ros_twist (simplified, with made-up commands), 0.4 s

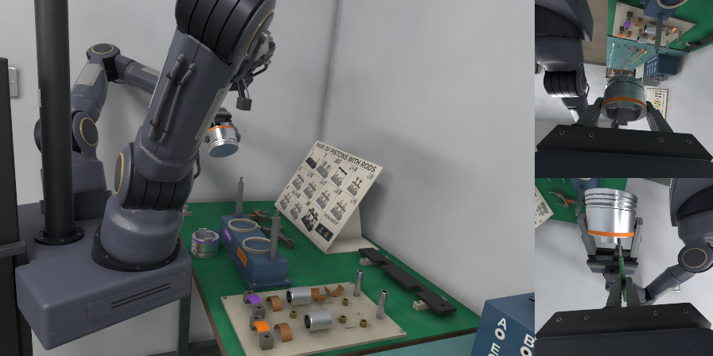R 300 -30 417, 20 82 -53, -98 16 -12, 7. L 315 -67 329, -24 -92 -31, 97 -25 0, 72. Base. Camera -284 -789 484, 71 66 -25, 70 -71 10

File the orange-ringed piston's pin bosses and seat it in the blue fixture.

right_twist: {linear: {x: 0.052, y: 0.019, z: 0.055}, angular: {x: 0.05, y: 0.17, z: -0.15}}
right_gripper: {position: 0.000}
left_twist: {linear: {x: 0.000, y: -0.001, z: 0.000}, angular: {x: 0.00, y: 0.00, z: 0.00}}
left_gripper: {position: 0.063}
cmd_vel: {linear: {x: 0.000, y: 0.000}, angular: {z: 0.000}}
